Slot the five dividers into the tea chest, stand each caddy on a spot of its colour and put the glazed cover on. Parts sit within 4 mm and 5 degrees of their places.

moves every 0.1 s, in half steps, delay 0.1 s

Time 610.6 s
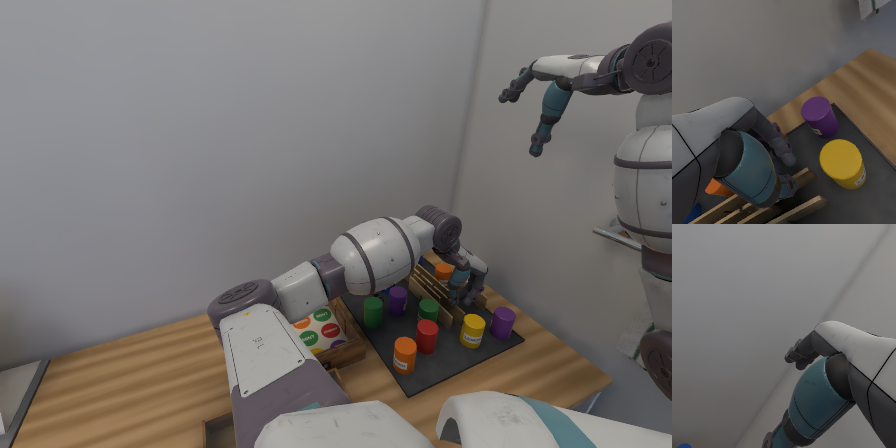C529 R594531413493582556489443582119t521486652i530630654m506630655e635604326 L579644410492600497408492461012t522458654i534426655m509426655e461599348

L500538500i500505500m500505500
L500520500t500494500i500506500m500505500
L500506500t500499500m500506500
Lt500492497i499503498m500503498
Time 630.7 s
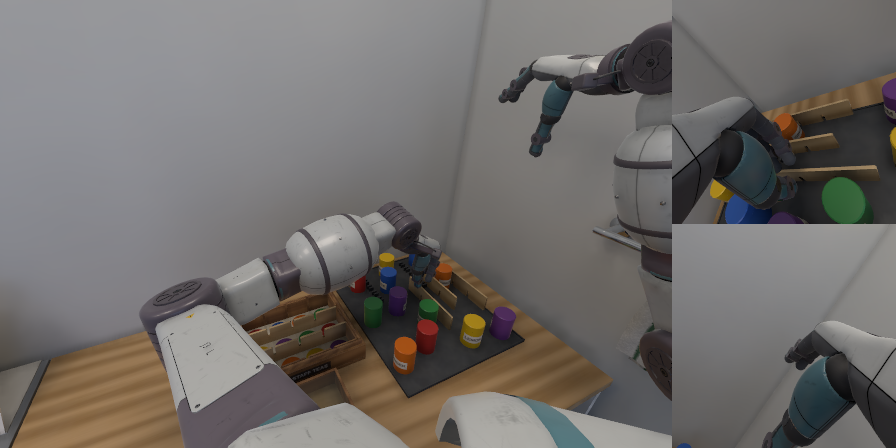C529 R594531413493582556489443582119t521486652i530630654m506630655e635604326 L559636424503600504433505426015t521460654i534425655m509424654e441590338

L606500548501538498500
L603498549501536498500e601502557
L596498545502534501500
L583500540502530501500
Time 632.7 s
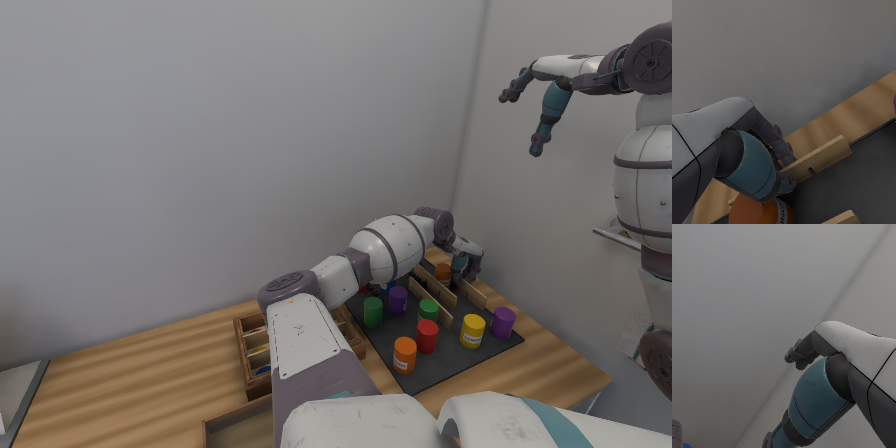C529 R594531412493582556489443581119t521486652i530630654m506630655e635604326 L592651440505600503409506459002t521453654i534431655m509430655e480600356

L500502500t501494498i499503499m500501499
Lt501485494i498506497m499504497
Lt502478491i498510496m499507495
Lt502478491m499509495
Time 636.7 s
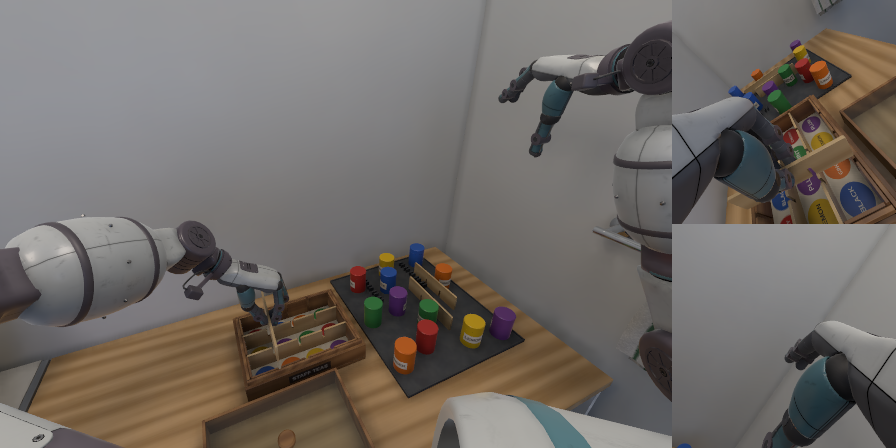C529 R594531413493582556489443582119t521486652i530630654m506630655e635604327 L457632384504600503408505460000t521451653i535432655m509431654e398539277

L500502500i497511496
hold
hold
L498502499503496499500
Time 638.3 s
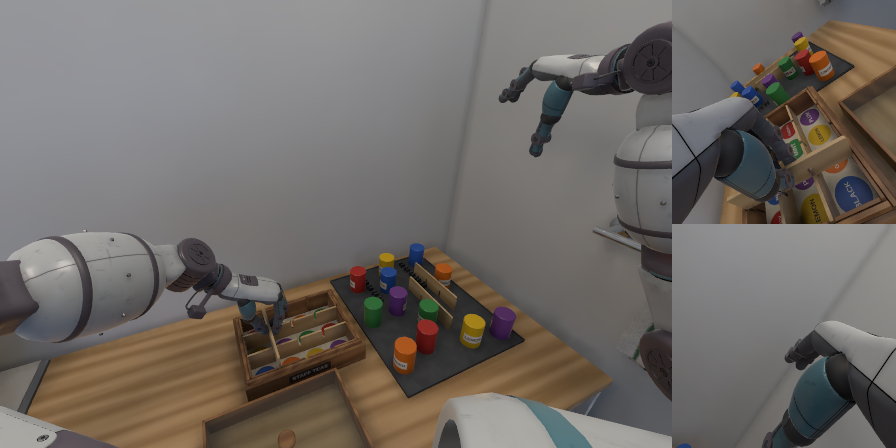C529 R594531412493582556489443581119t521486652i530630654m506630655e635604327 L457639384505600506410507457000t521451653i534432655m509431654e398538276

L498508503
Li497512495
hold
hold
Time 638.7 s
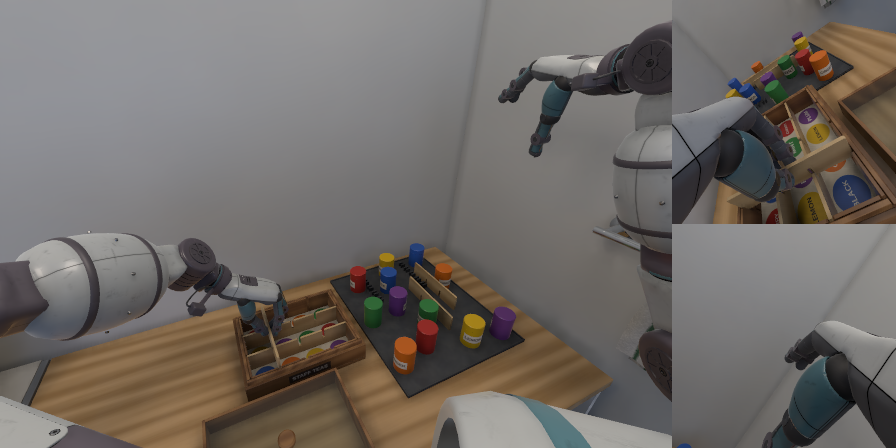C529 R594531413493582556489443582119t521486652i530630654m506630655e635604327 L456640384506600503410506457000t521451653i534432655m509431654e398540278

hold
hold
L502514501
L502530501t502485495i498509497m500507497
L500540500t501495498i499503499m500502499
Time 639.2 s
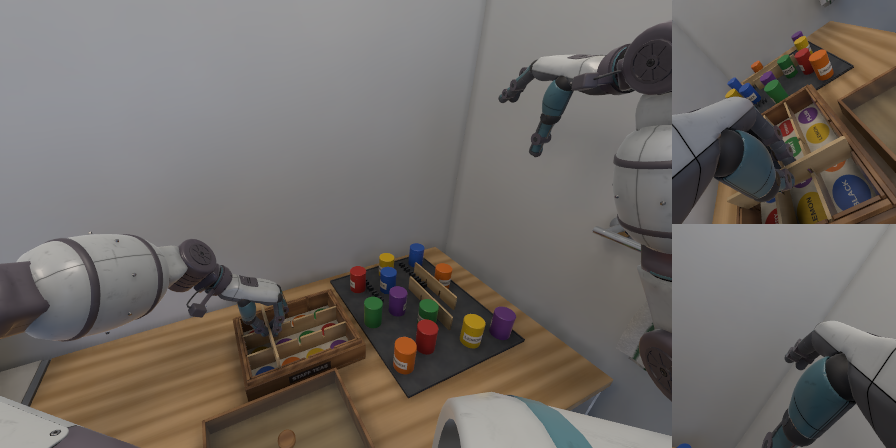C529 R594531412493582556489443581119t521486652i530630654m506630655e635604327 L456642384506600503410506457000t521451653i534432655m509431654e398541279

L500538500t500501500i500499500m500499500
L500532500
L500522500i500499500m500499500
L500510500t500500499i500499500m500499500
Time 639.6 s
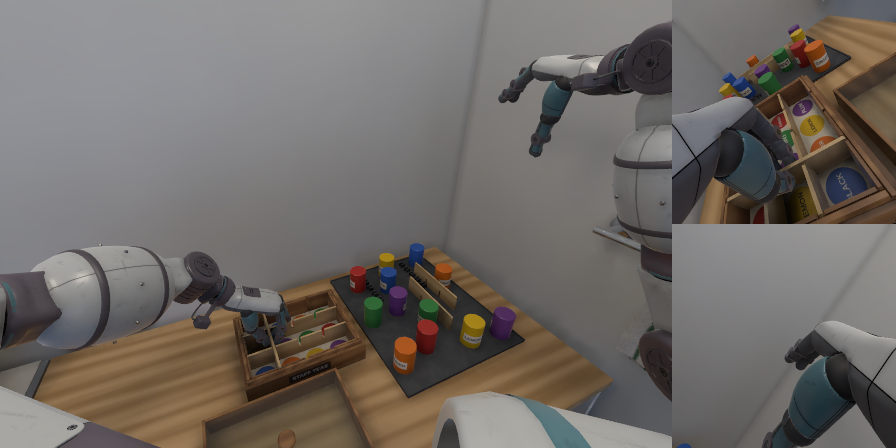C529 R594531413493582556489443582119t521486652i530630654m506630655e635604327 L456649384506600503410506457003t521453653i534430655m509429654e399543281

Lt500503500i500497500m500497500
Lt500507500i500494500m500494500
L500500500
Lt501504500m500498500
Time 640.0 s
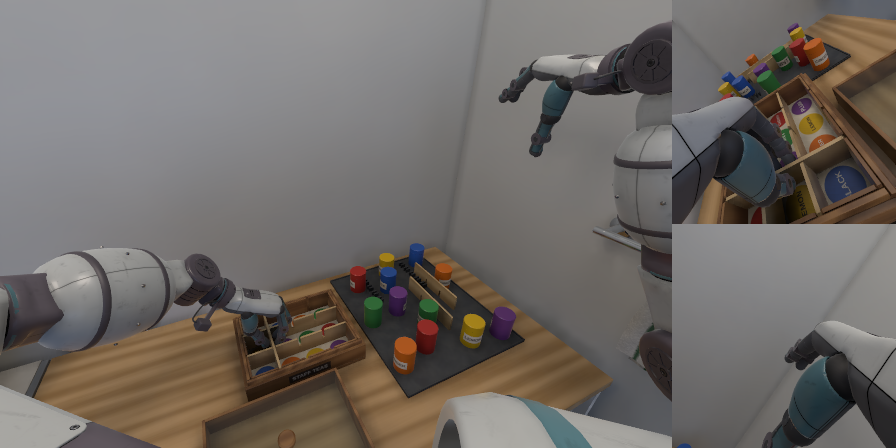C529 R594531412493582556489443581119t521486652i530630654m506630655e635604327 L457650384506600503410506457012t521458653i534426655m509425654e399544282

L500488500t501501500
L500466500m500501500
L507442504
L523428508
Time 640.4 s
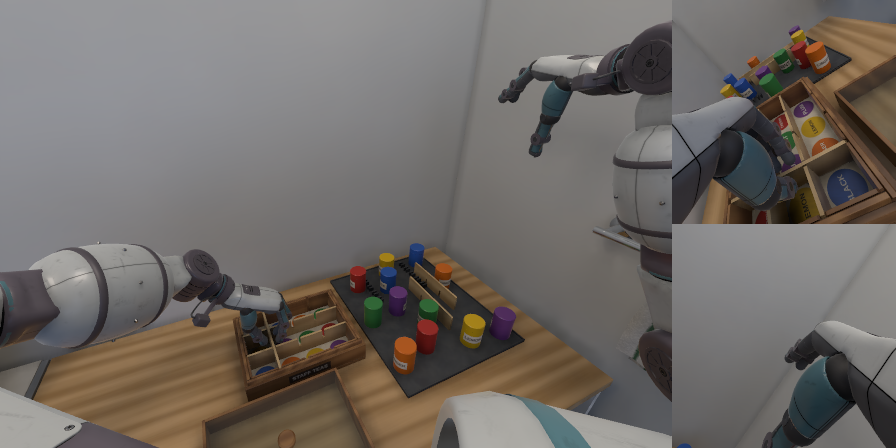C529 R594531413493582556489443582119t521486652i530630654m506630655e635604327 L457646384506600503410506457016t521460653i534424655m509424654e399543281

L552434518
L583454528500502500500
L606476536
L615492541500502500500
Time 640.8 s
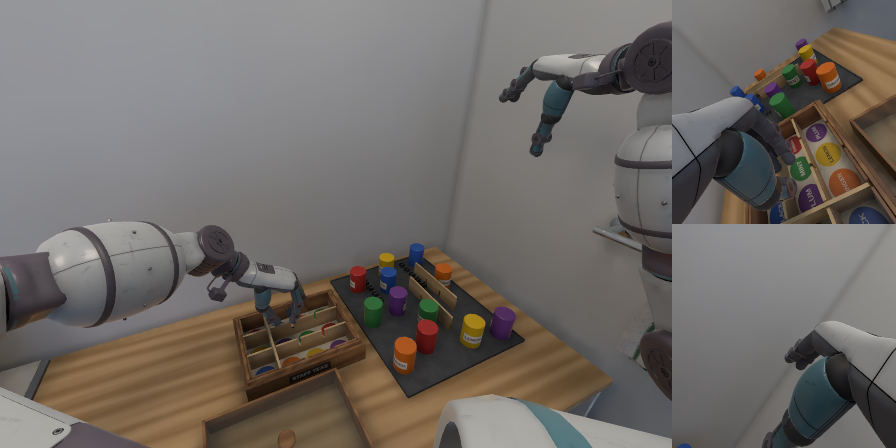C529 R594531412493582556489443581119t521486652i530630654m506630655e635604327 L468634388506600503410506457016t521460653i534424655m509424654e399542281

L617498540
L618500538
L616498537503502499500
L616500539e539572574
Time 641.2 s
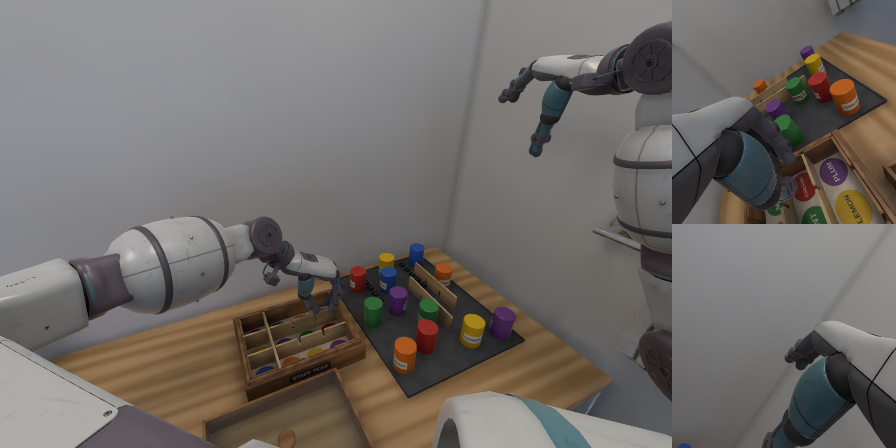C529 R594531413493582556489443582119t521486652i530630654m506630655e635604327 L491633397505600502409506458015t521460653i534424655m509424654e402555294

L617500540e546566578
L617500540500502500500
L618500538
L616500538502502501500
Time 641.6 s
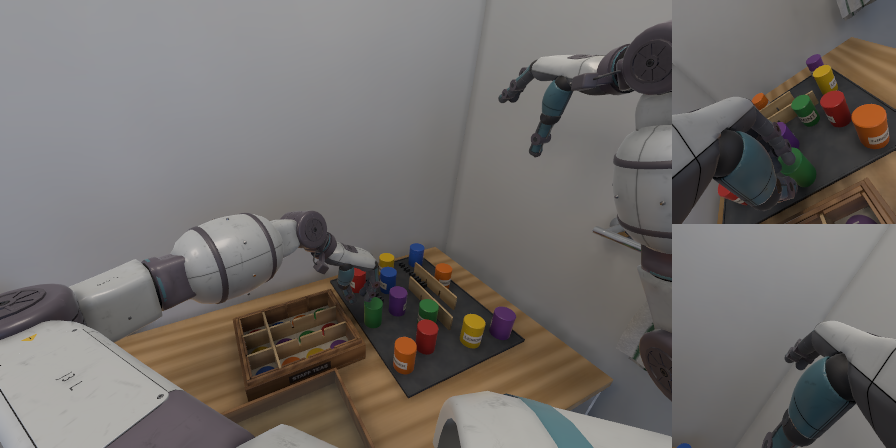C529 R594531413493582556489443582119t521486652i530630654m506630655e635603326 L514634405505600502409506459015t521460653i534424655m509424654e411569310

L616500538
L616500538502502501500e574546576
L616500538e579538576
L616500539
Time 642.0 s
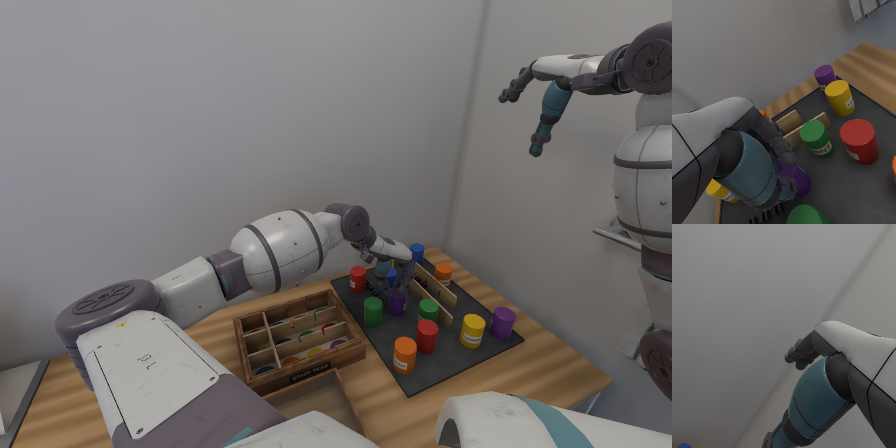C529 R594531413493582556489443582119t521486652i530630654m506630655e635603326 L538633413505600502408505460015t521460653i534424655m509424654e425581326

L609504535503502499500
L595506530
L571510524
L547514515
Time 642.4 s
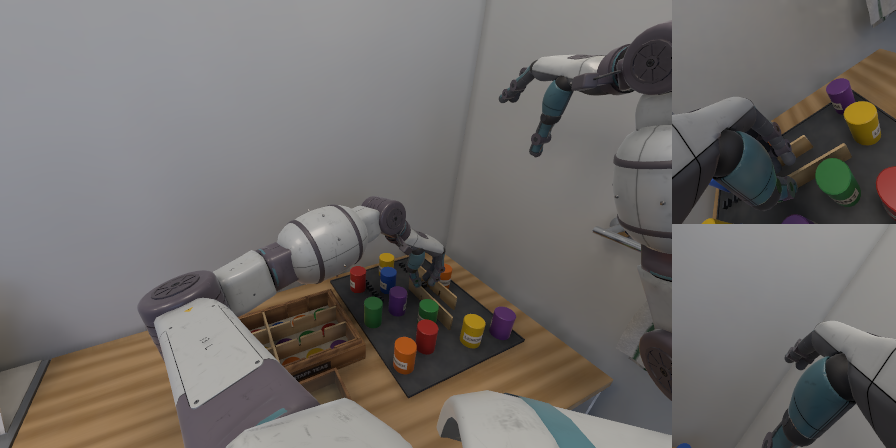C529 R594531413493582556489443582119t521486652i530630654m506630655e635603326 L558634420505600503408506461015t521460653i534424655m509424654e441588339

L523514508
hold
L502502501500500500500
hold
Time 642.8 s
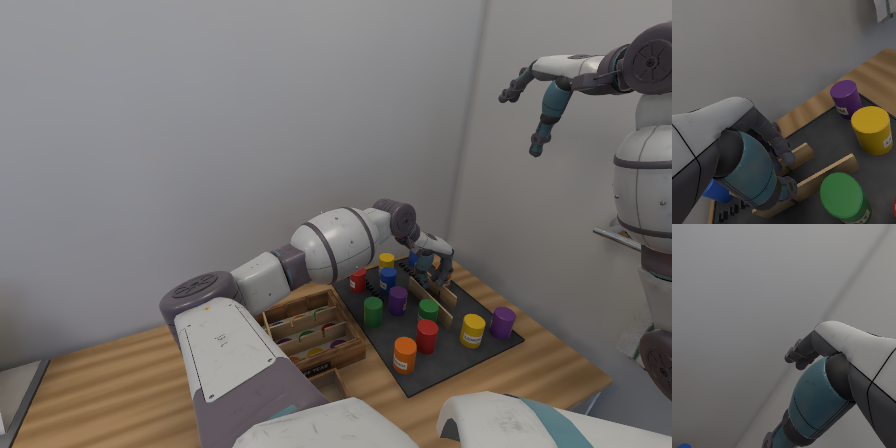C529 R594531413493582556489443582119t521486652i530630654m506630655e635604326 L563637422505600503408506461015t521460653i534424655m509424654e447590343

L500500500
L498504499
L498520499
L498538499
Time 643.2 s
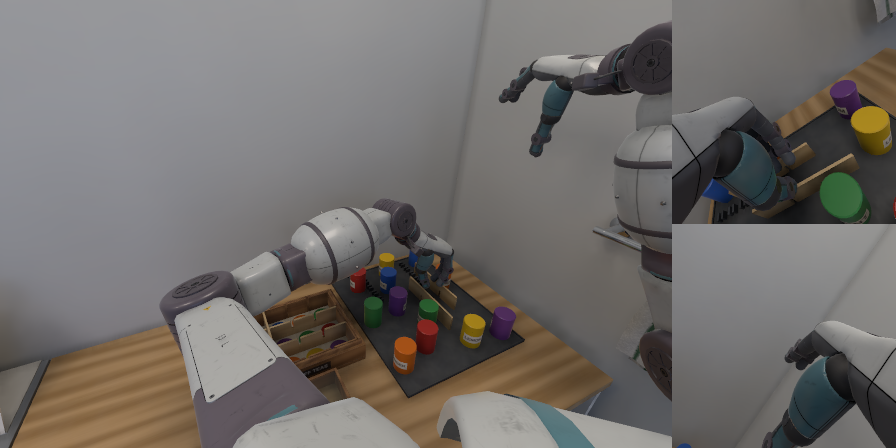C529 R594531413493582556489443581119t521486652i530630654m506630655e635604326 L563637421505600503408506461015t521460653i534424655m509424654e447590343

L500552500e501516494
L500554500t500498500i500503500m500501500e501514494
L500548500t500495500i500506500m500505500e502512497
L498538499i500506499
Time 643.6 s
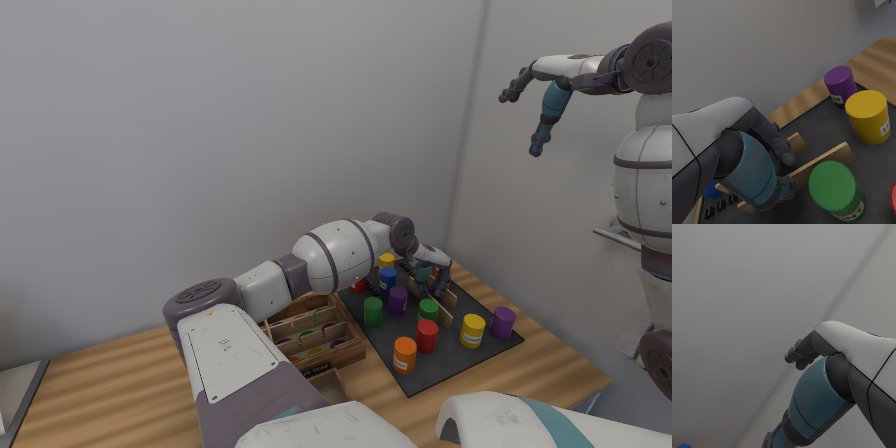C529 R594531413493582556489443582119t521486652i530630654m506630655e635603326 L563647421505600503408506461013t522459653i534426655m509425654e447593342

L500522500t500495500i500507499m500505500
L500510500t500496500i500506500m500505500
Lt500498500i500502500m500505500
Lt500501500i499499500m500505500
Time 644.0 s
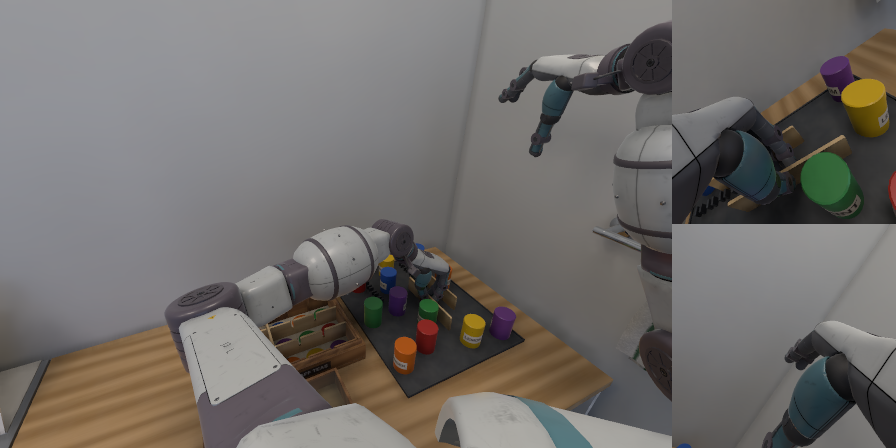C529 R594531413493582556489443581119t521486652i530630654m506630655e635604327 L563651422505600503408506461002t522455654i534432655m509431655e448595341

Lt501491497i499504498m500502498
Lt502482494i498509497m499505497
Lt502477491i498511496m499507495
L500490500t502479493
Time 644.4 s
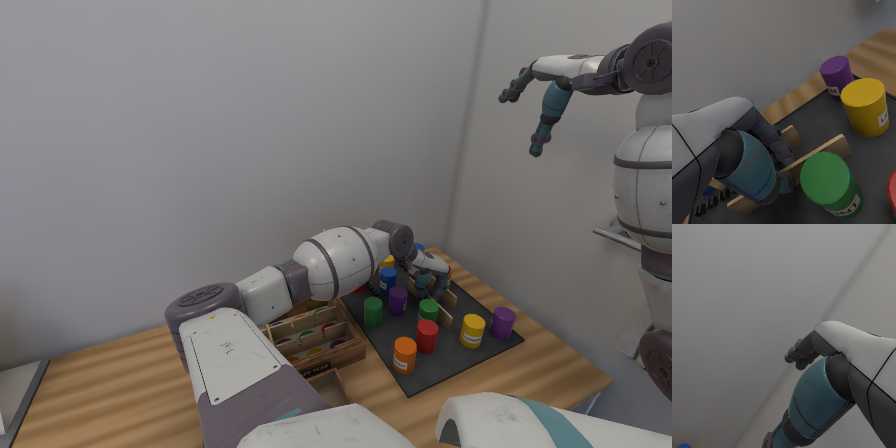C529 R594531413493582556489443582119t521486652i530630654m506630655e635604326 L563651422505600503408506461000t522453653i534433655m509432654e448595341

L500470500t502480493i498511496m499509496
L500440500m499509496
L500412500
L497400501
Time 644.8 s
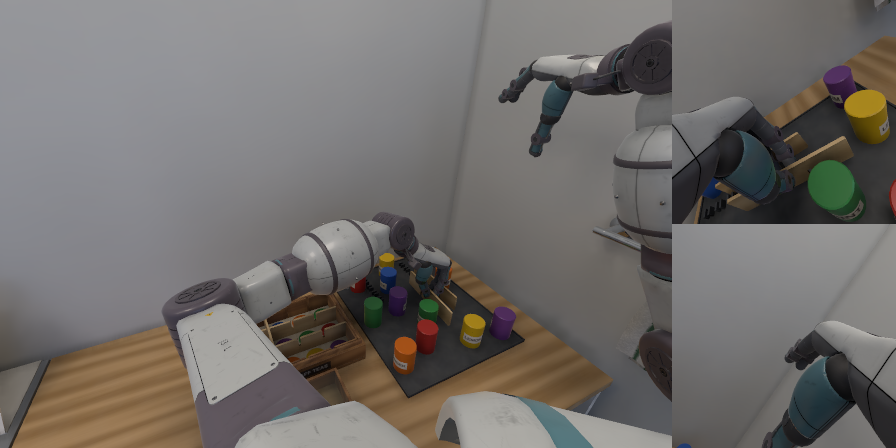C529 R594531413493582556489443582119t521486652i530630654m506630655e635604326 L563643421505600503408506461000t521452653i534433655m509432654e447593342

L490402497e487458507
L470424492
L441448483
L416476474
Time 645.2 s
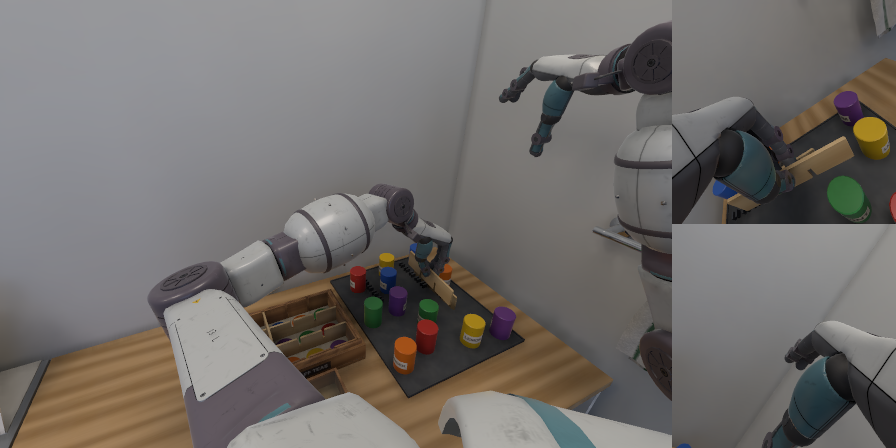C529 R594531413493582556489443581119t521486652i530630654m506630655e635603326 L559626420505600503408506461000t521452653i534433655m509432654e444585342

L398492469
L391500466
L389504465e419464427
L391504465498498499500e423458425
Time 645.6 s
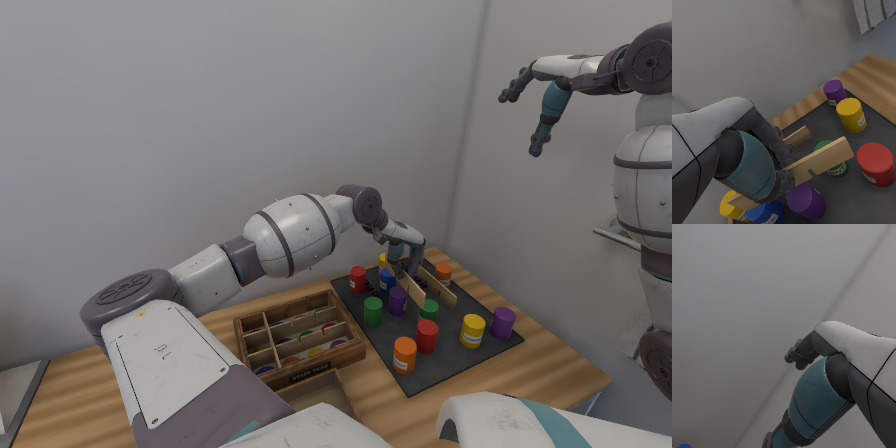C529 R594531413493582556489443581119t521486652i530630654m506630655e635604326 L539624414505600504408506461000t521452653i534433655m509432654e430581331

L393504466e431454427
L391504465
L390504466
L390504466
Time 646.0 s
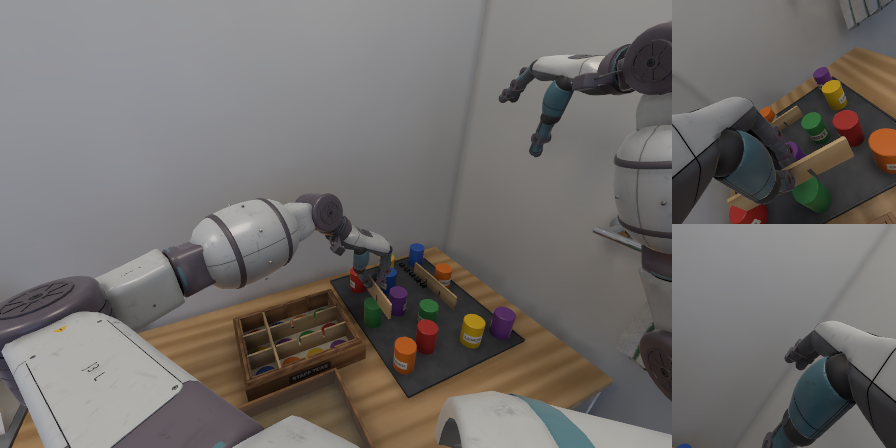C529 R594531413493582556489443581119t521486652i530630654m506630655e635604326 L517625406505600504408506460000t521452653i534433655m509432654e415572316

L391504465
L391504465
L390502466499498502500
L391504466
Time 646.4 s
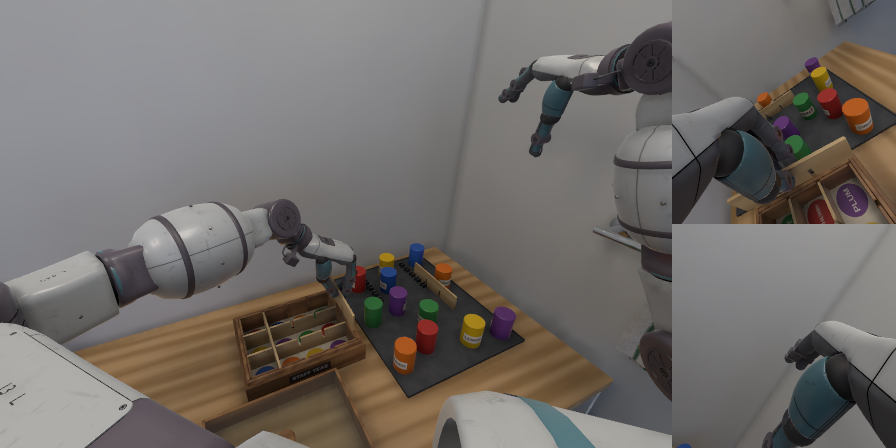C529 R594531413493582556489443581119t521486652i530630654m506630655e635604326 L496626399505600504408506461000t521452653i534433655m509432654e405560300

L393504466
L405512470
L422526475
L450536483t503480492i497512495
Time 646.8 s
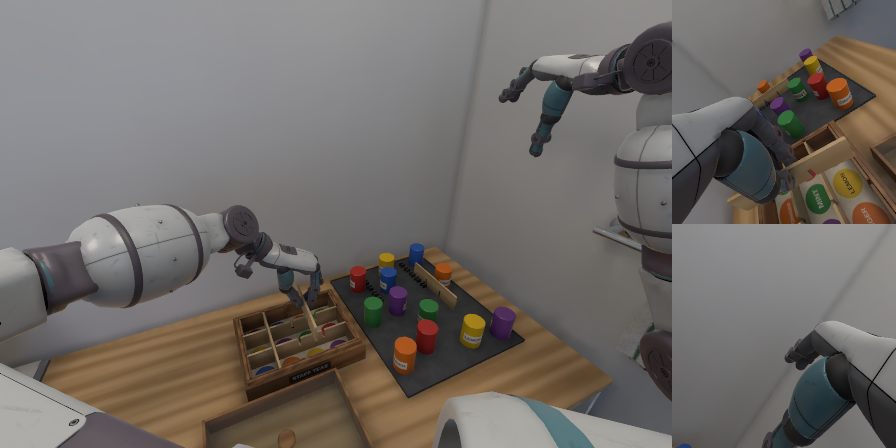C529 R594531412493582556489443581119t521486652i530630654m506630655e635604326 L476627392505600504409506460000t521452653i534433655m509432654e400547287

L475538491
L492526498
hold
hold
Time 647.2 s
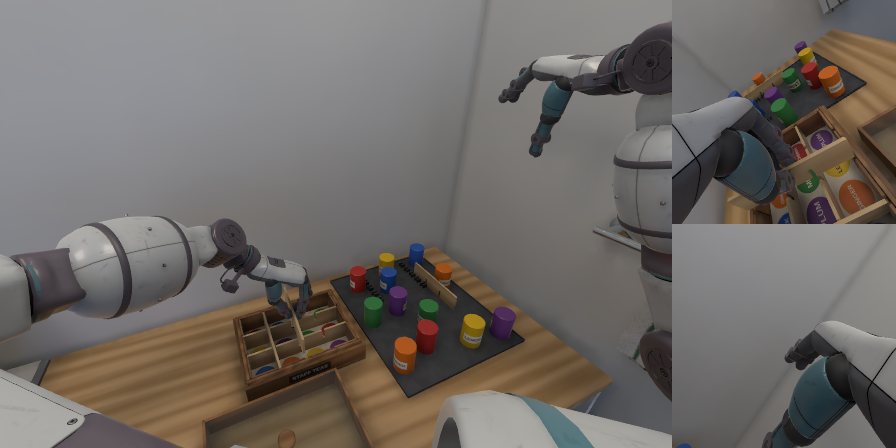C529 R594531413493582556489443582119t521486652i530630654m506630655e635604326 L471633391505600503409506460000t521453653i534434654m509432654e400545285

L500498500
hold
hold
L502502501497496498500
L502502501496492495500
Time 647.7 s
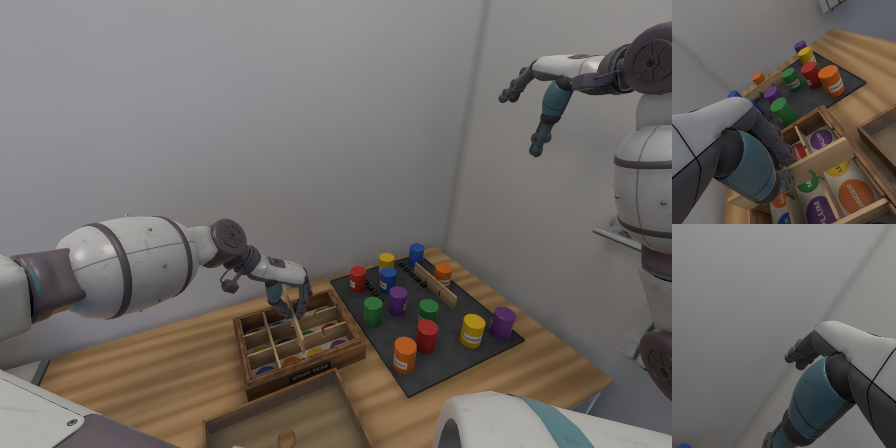C529 R594531413493582556489443581119t521486652i530630654m506630655e635603326 L471633391504600503409505460000t521453653i534434654m509432654e400545285

L500502500496492495500
L499504502496496495500
L499508502495498497500
L501514503
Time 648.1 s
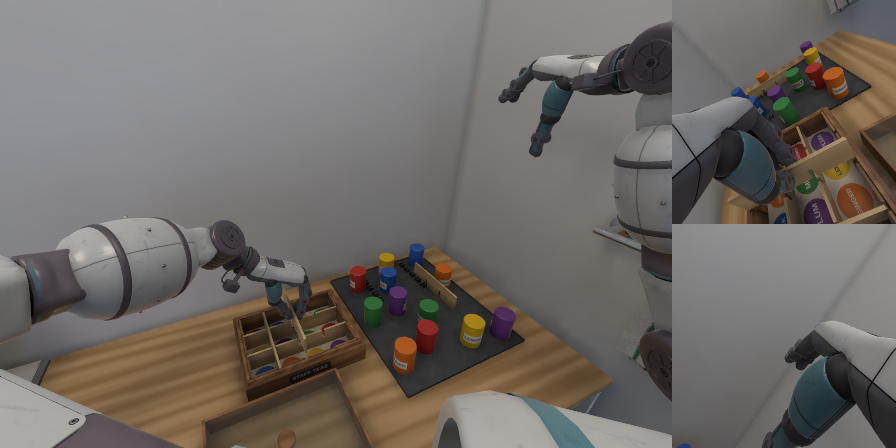C529 R594531412493582556489443581119t521486652i530630654m506630655e635603326 L471634391507600500411507456000t521453653i534434654m509432654e400546285

L499516502498500499500
L499516502
L499514502
L500512500502500501500
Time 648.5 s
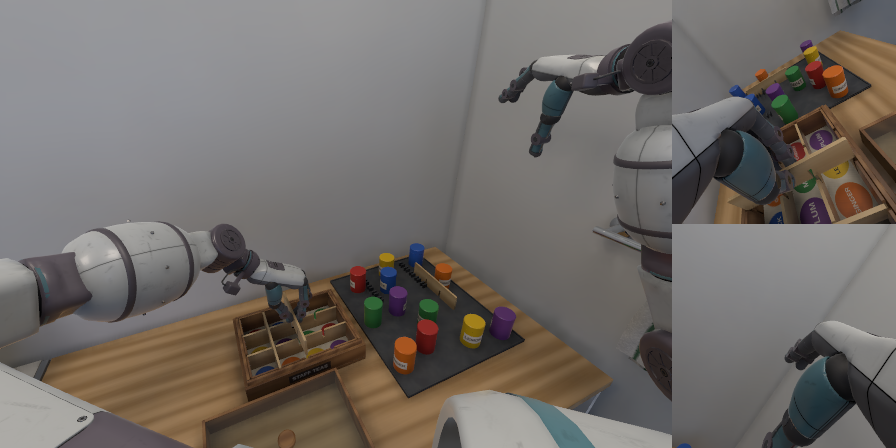C529 R594531413493582556489443582119t521486652i530630654m506630655e635604326 L471637391508600499411507455000t521453653i534434654m509432654e400547287

L501510498505500503500
L503510495509500505500
L503510495507500504500
L502508497t504480493
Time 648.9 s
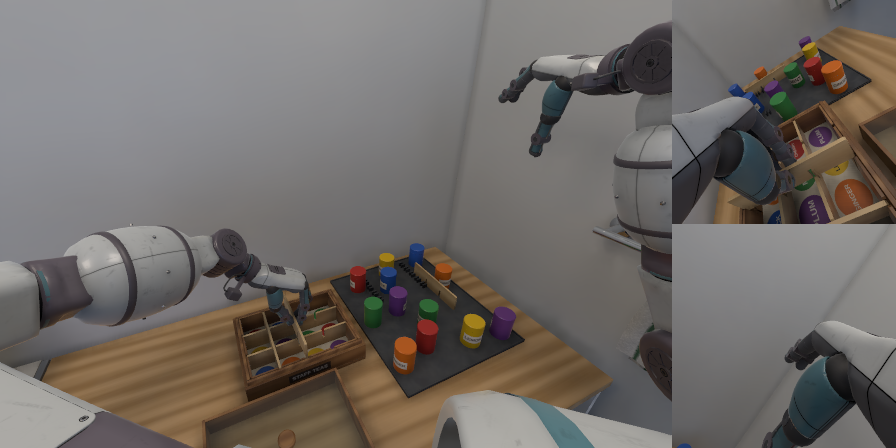C529 R594531413493582556489443582119t521486652i530630654m506630655e635604326 L471639391507600502411507456000t521453653i534434654m509432654e400547286

L500504500502500501500
hold
hold
hold
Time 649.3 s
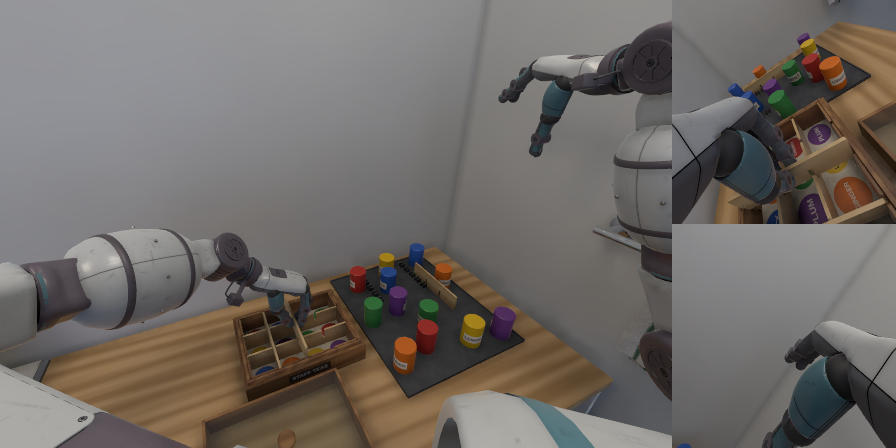C529 R594531413493582556489443582119t521486652i530630654m506630655e635604326 L471640391506600504411507456000t522453653i534434654m509432654e400546286

L500514500
L500530500t503485495i497509496m500507496
L500540500500502500500t501495499i499503499m500502499
L500538500t500501500i500499500m500499500
L500530500
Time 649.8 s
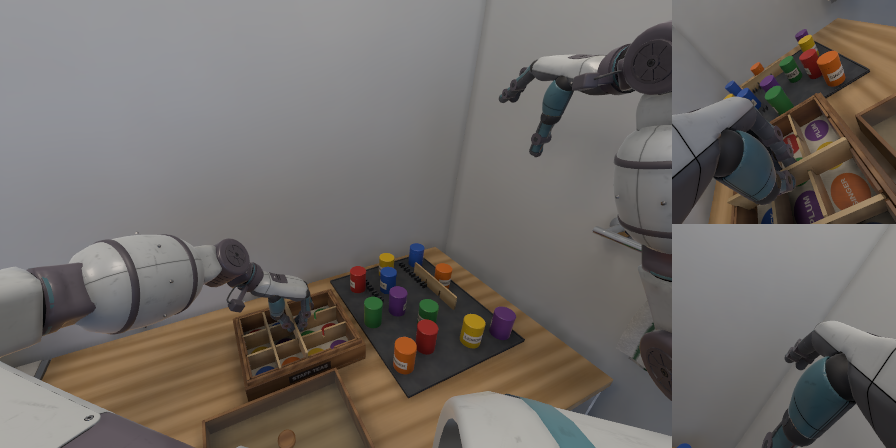C529 R594531412493582556489443582119t521486652i530630654m506630655e635604326 L471645391506600504410507456000t522454653i534433654m509432654e400548287

L498522499i500499500m500499500
Lt500500499i500499500
L500504500t500502500i500497500m499497500
Lt500506500i500492500m499493500
